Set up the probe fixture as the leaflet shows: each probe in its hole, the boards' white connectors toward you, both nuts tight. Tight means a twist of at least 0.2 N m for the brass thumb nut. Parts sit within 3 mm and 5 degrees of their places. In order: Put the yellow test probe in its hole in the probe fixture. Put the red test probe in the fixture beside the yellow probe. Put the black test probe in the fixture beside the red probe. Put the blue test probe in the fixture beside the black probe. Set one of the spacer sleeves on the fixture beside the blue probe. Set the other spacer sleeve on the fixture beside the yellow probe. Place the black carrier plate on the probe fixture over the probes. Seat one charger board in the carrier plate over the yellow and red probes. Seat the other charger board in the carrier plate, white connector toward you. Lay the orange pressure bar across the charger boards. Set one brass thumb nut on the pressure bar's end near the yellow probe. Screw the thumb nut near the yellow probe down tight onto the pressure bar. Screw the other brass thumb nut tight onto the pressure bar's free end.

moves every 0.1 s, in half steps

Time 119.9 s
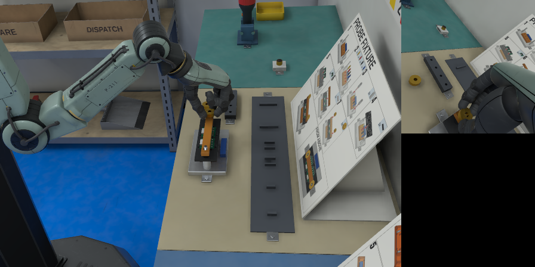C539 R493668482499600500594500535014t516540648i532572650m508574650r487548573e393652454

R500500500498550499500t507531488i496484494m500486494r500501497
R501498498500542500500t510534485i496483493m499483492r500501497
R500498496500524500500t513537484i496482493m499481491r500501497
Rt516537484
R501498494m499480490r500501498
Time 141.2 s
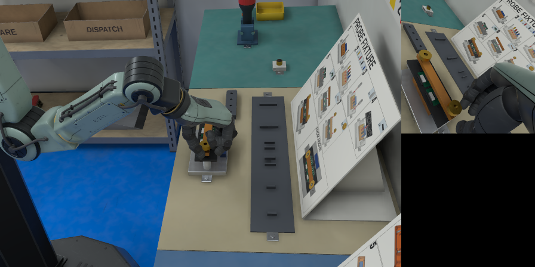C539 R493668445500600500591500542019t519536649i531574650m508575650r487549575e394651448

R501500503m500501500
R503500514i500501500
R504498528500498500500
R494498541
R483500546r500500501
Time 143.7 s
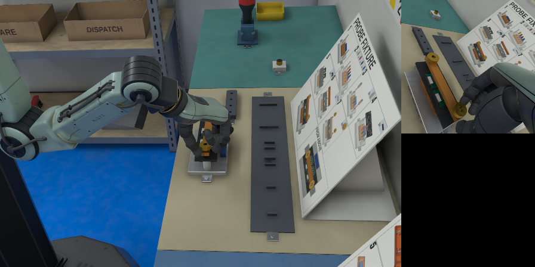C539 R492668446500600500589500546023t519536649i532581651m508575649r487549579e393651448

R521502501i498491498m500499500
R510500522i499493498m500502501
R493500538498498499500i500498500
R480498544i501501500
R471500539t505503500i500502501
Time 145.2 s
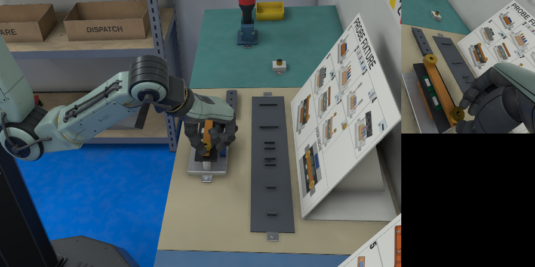C539 R493668449500600500587500548020t517535649i530574650m508575649r487549579e396651448

R479500546i500501500
R471500536i500502500
R470500522t507507499
R479502496r500500501
R491500473t500501500
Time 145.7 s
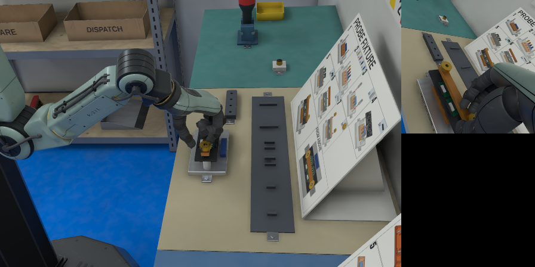C539 R487668454501600500587499549022t520537648i530575650m509580651r487549579e389652450

R506500457501498503500
R520502449m499493498
R530502460m498488497
R531502472m498490497
R524500496498500499500i498491498m499497499
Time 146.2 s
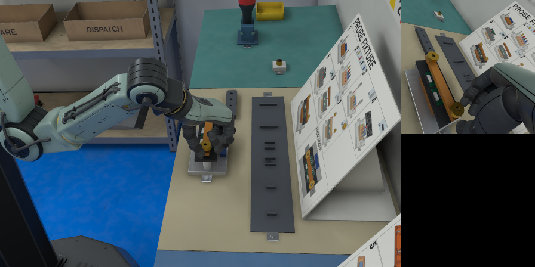C539 R493668446500600500586500551020t519536649i531578650m508573649r487549579e396651447

R508500521i499494499m500501500
R491498541i500498500m501503501
R477498545i500501500
R471500536
R470502522502498501500t508507499
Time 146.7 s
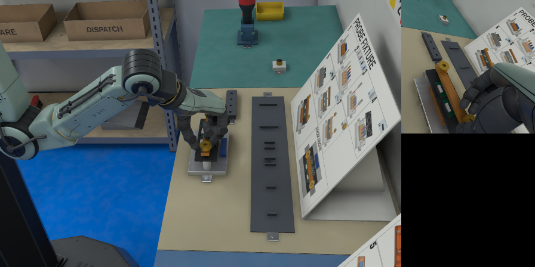C539 R489668455500600499586500551021t518535649i531575650m508576650r487549579e392652449

R480500497t504504499
R492500471t501501500
R509500456500500500500t499499500
R523500448m498493498
R531502458499500502500m498489496
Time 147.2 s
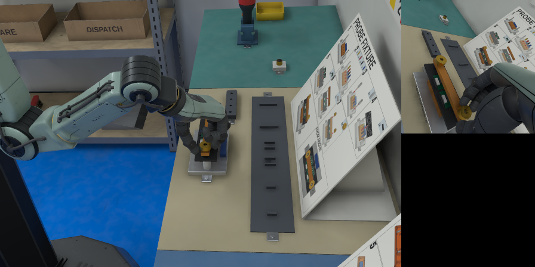C539 R490668448500600500585500553025t520536648i533583651m508578650r487549579e393651448

R531502472m499490496
R519500484i498491499m500499500
R508498495i499494499
Ri500498499m500502501
R499500502i500501500
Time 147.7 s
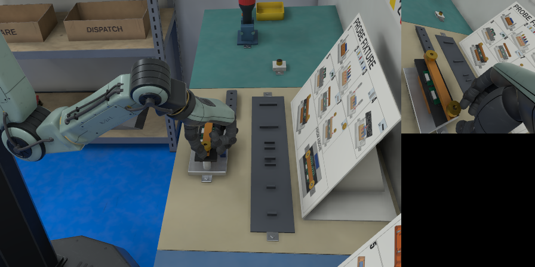C539 R493668445500600500585500552019t520536648i531574649m508575649r487549579e398651446

Rm500501500
hold
R500500507
R502500523500498500500
R495500535
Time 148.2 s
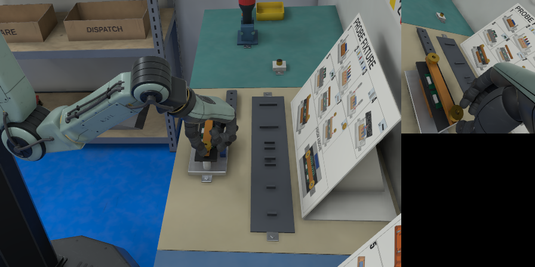C539 R494668448500600500585500553021t519536648i531576650m508576650r487549579e398651447

R484500542
R473500540501498498500
R467500531t508505500
R473500509t506507499
R486502482t502502500
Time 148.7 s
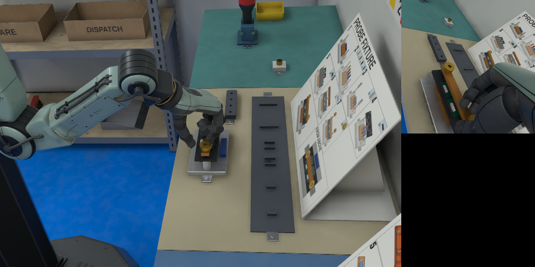C539 R487668455501600500584500554021t521537648i531576650m508578650r487549579e390652450

R502500463502498501500t499500500
R516502451
R529502452499500502500m499490498
R534502464m499488497
R528500485i498492498m500494498
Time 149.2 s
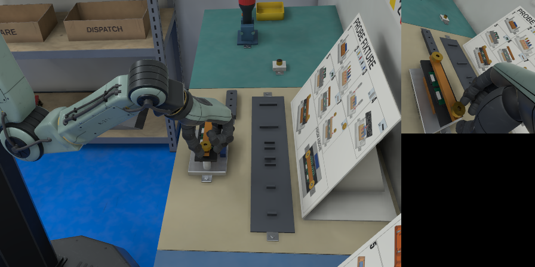C539 R493668446500600500583500555021t520537649i531580651m508574649r487549579e397651447

R514500511i499492498m500501500
R498498534498498499500i499495499
R482498545i500499500
R471500539500498500500i500502501
R466500528t507505500
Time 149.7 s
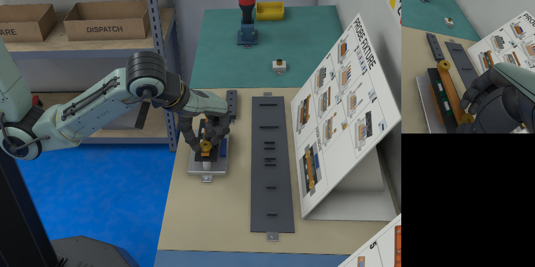C539 R489668454500600500583500556023t518534649i531575650m508576650r487549579e394651449

R474500508t505506499
R486500482500498500500t501502500
R498502468
R511502467t499499500
R517502476m498491498
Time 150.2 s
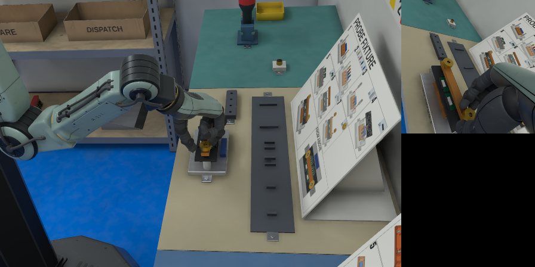C539 R488668451500600500582500558024t520537649i531576650m509584652r487549579e393652449

R518504490501500503500m498488497
R514502500500500500500m499488496
Rm499490496
Ri500499499
hold
Rm500495498
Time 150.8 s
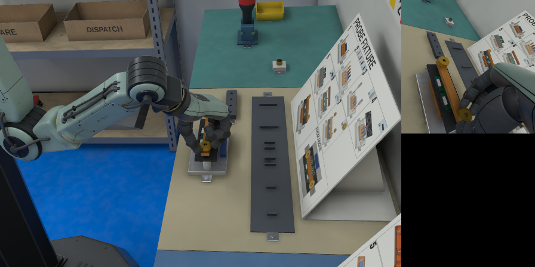C539 R490668450500600500582500558020t520536649i531576650m507575649r487549579e395651448

Rt500505499i500498500m501497499
Rt502520494i499491498m500492497r500500497
Rt503533488i498484495m500485494
Rt504536485i497482494m499482492r500500496
R500500500500510500500t503532487i497483494r500500497
R502500501500528500500t503535485i496482493m499482492r500500497
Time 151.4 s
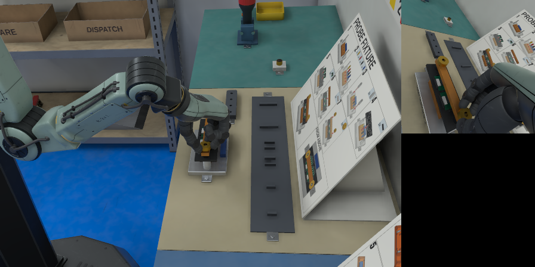C539 R490668450500600500583500555015t520540648i531574650m508573649r487549575e394651448

R501500503500546500500r500500497
R500500500500562500500t504529489i497486495m500486494r500500497
R500500500500570500500t506524491i498489496m500487494r500501497
R501500498498572499500t509526490i498488496m499486494r500501497
R501500498498570499500t511531487i497486495m499482492r500501497
